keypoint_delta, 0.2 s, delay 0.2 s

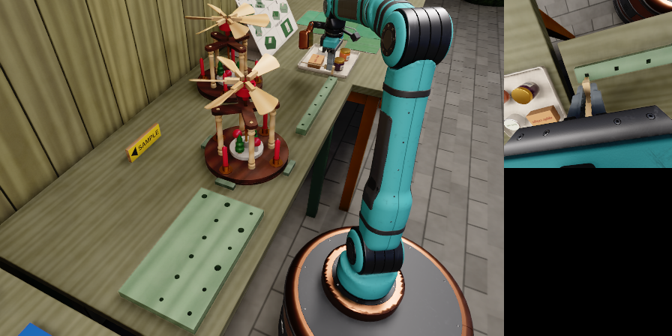R 301 662 1279, 3 100 -2, -44 0 -90, 11. Camera 742, 0 68 73, 100 0 0

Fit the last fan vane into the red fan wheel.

R493447488498499485499499510
